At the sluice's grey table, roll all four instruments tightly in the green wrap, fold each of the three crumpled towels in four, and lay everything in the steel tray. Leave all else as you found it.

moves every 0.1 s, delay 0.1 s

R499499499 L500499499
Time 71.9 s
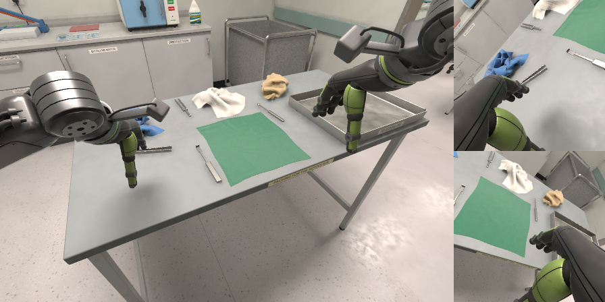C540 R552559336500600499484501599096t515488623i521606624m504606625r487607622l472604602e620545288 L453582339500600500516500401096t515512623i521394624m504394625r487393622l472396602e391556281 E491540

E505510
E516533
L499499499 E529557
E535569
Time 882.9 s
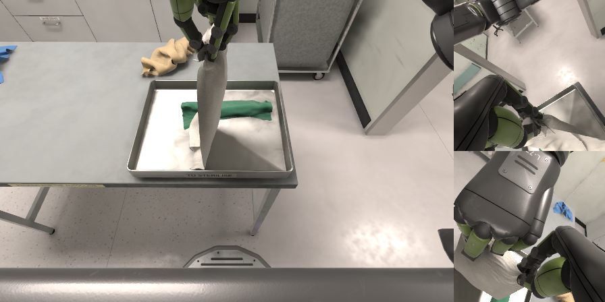C558 R498549345497600493400497499000t516534625i525548625m507549626r490543556l478542551e579533312 L498549325502600507400503494000t514466625i525453625m507451626r490457556l478459551e407530302 E500558

R520509498 L520508498
R520509498 L520509499
R520509499 L520509499
R520509499 L520510498
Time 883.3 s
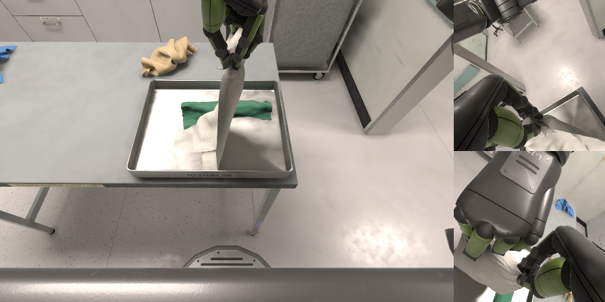C558 R507553345497600493400497499000t516534625i525548625m507549626r490543556l478542551e587537310 L507553325502600507400503494000t514466625i525453625m507451626r490457556l478459551e413529306 E500558

R519510499 L519510498
R518511499 L518511499
R517512499e515506493 L517512499
R517513499 L517513499
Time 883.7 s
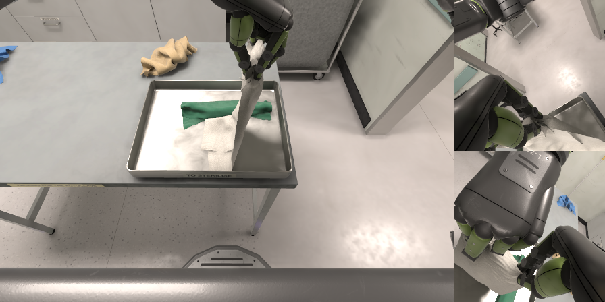C558 R516558345497600493400497499000t516534625i525548625m507549626r490543556l478542551e593541308 L515558325502600507400503494000t514466625i525453625m507451626r490457556l478459551e419530309 E500558

R517512499 L516513498
R516513499 L516513498
R516513499 L516513499e513502504
R516513499 L516513499
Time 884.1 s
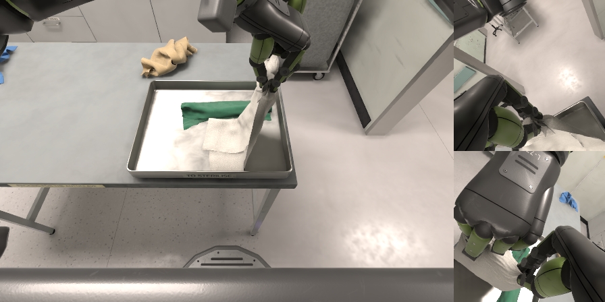C558 R523564345497600493400497499000t516534625i525548625m507549626r490543556l478542551e600545304 L523564325502600507400503494000t514466625i525453625m507451626r490457556l478459551e425533312 E500558

R516514498 L515514498
R515514499 L515514498
R514515499 L514515499
R514515499 L514515499
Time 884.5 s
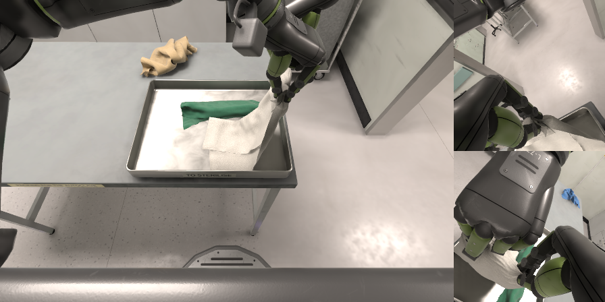C558 R530570345497600493400496499000t516534625i525548625m507549626r490543556l478542551e605549301 L530570325502600507400503494000t514466625i525453625m507451626r490457556l478459551e430534314 E500558

R513515499501501499500 L513515499
R511513499 L511513498
R510511499e506503495 L509511498
R507507499e504500497 L506508498
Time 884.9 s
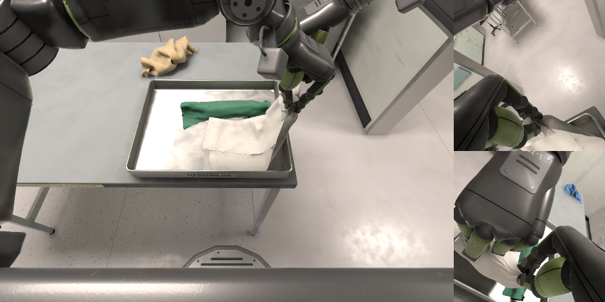C558 R536577345497600494400497500000t516534625i525548625m507549626r490543556l478542551e609552298 L536577324502600507400503494000t514466625i525453625m507451626r490457556l478459551e436537315 E500558

R504504499 L504504499
hold
hold
R499499500
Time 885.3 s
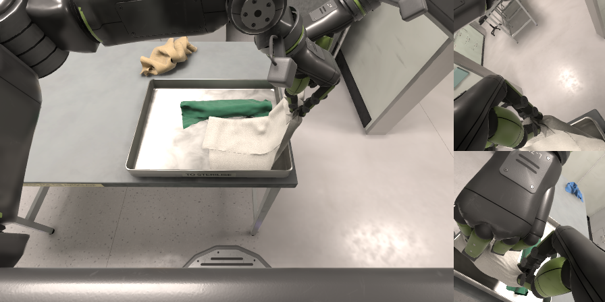C558 R539579345497600494400497499000t516534625i525548625m507549626r490543556l478542551e610552296 L538579324502600507400503494000t514466625i525453625m507451626r490457556l478459551e438537316 E500558

hold
R499499499
hold
R498498499 L498499499
hold
R498498499
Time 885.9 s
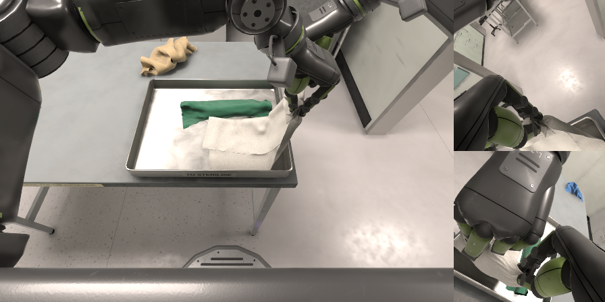C558 R539579345497600493400497499000t516534625i525548625m507549626r490543556l478542551e610552296 L538579325502600507400503494000t514466625i525453625m507451626r490457556l478459551e438537316 E500558

L498499498
hold
hold
R497496499 L498496499e500496500
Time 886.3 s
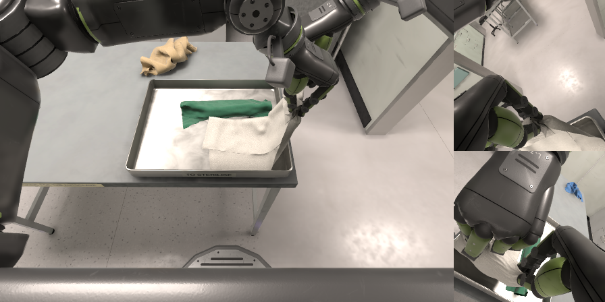C558 R538579345497600493400497499000t516534625i525548625m507549626r490543556l478542551e610552296 L538579324502600507400503494000t514466625i525453625m507451626r490457556l478459551e437538315 E500558

R495492499 L495492499e497493499
R492485499 L492485499
R489480499 L489480499
R487474499 L486474499
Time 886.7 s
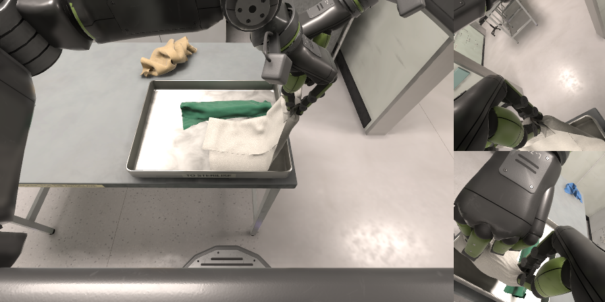C558 R537577345497600493400497500000t516534625i525548625m507549626r490543556l478542551e609551297 L536577325502600507400503494000t514466625i525453625m507451626r490457556l478459551e436536315 E500558

R485471498 L485472498
R484470499 L485470498
R484470499 L485470499
R485470499 L484470499
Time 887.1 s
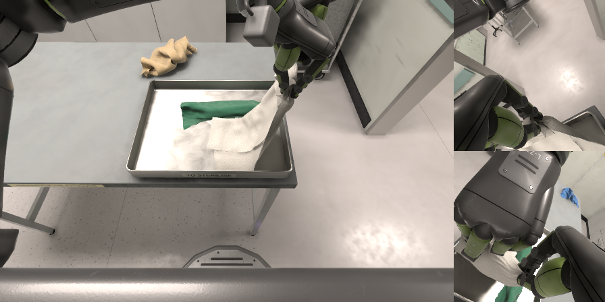C558 R531565345497600494400497500000t516534625i525548625m507549626r490543556l478542551e604545301 L530565324503600508400503494000t514466625i525453625m507451626r490457556l478459551e432531313 E500558

R484470498500499500500 L483471499e490487494
R483470499 L483470499e490486493
R483470499 L483470499
R483470498 L484470499
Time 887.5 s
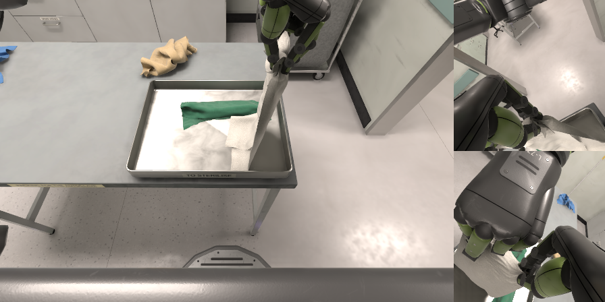C558 R524553345497600493400497499000t516534625i525548625m507549626r490543556l478542551e597538305 L524553325503600507400503494000t514466625i525453625m507451626r490457556l478459551e427526311 E500558

R484470498 L484471499
R485470499e481478504 L485471499
R486470499 L485470499
R487469498 L487470499
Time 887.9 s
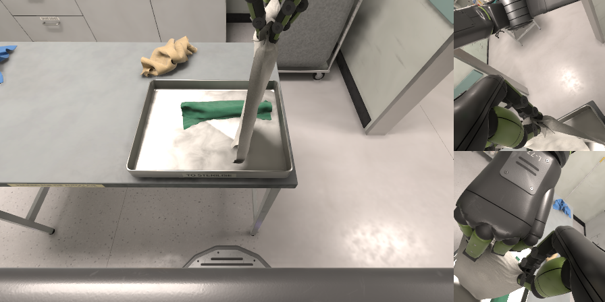C558 R518541345497600493400497499000t516534625i525548625m507549626r490543556l478542551e589530307 L518541325503600507400503494000t514466625i525453625m507451626r490457556l478459551e424521308 E500558

R488470498 L488470498
R490472498 L490472498e501486494
R492477499 L492476499
R495483499 L495483499
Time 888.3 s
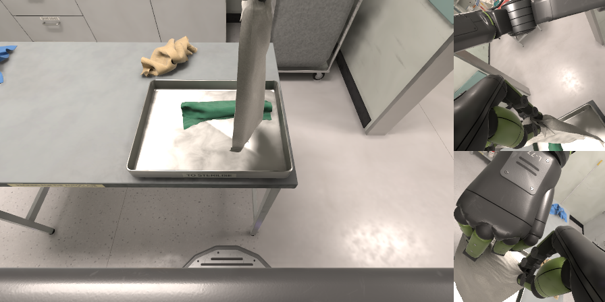C558 R513527345498600493400498499000t516534625i525548625m507549626r490543556l478542551e581522308 L512527324503600507400503494000t514466625i525453625m507451626r490457556l478459551e424516305 E500558

R497489499 L497490499
L499495499
hold
hold
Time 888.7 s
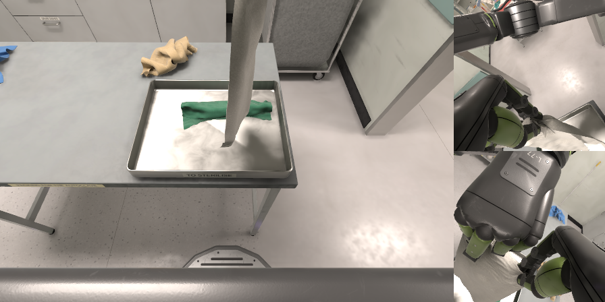C558 R511522345498600494400498499000t516534625i525548625m507549626r490543556l478542551e578518308 L510522325503600507400503494000t514466625i525453625m507451626r490457556l478459551e424514305 E500558

R500499498
hold
hold
hold
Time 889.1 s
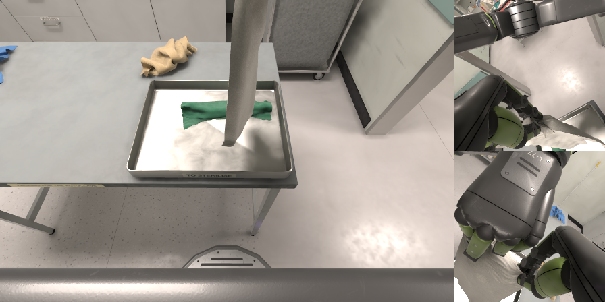C558 R511522345498600494400498499000t516534625i525548625m507549626r490543556l478542551e578518308 L510522325503600507400503494000t514466625i525453625m507451626r490457556l478459551e424514304 E500558

hold
R501499499
hold
hold
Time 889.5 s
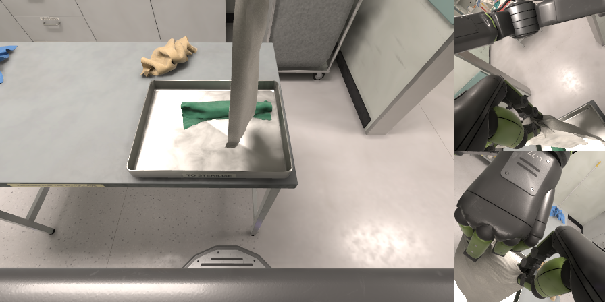C558 R511522345498600494400498499000t516534625i525548625m507549626r490543556l478542551e578518308 L510522325503600507400503494000t514466625i525453625m507451626r490457556l478459551e424514304 E500558

hold
B500502500
B501506500
B502513500
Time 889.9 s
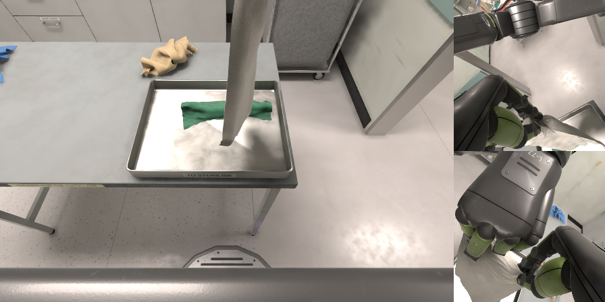C558 R511522345498600494400497499000t516534625i525548625m507549626r490543556l478542551e578519308 L510522325503600507400503494000t514466625i525453625m507451626r490457556l478459551e424514304 E500558

R497499499499500500500 B503520500
B504527500
B505534500
B506540499
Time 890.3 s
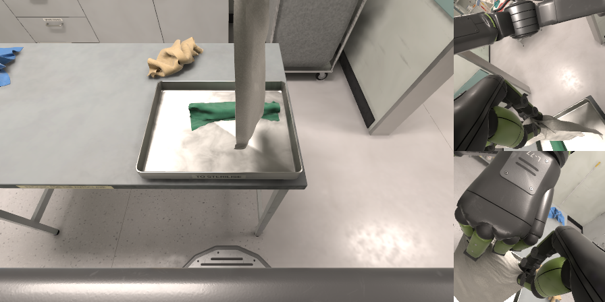C558 R511522345497600493400497499000t516534625i525548625m507549626r490543556l478542551e576519308 L510522325502600507400503494000t514466625i525453625m507451626r490457556l478459551e423514305 E500558

B506546499
B507550500
B508555500
B509559499
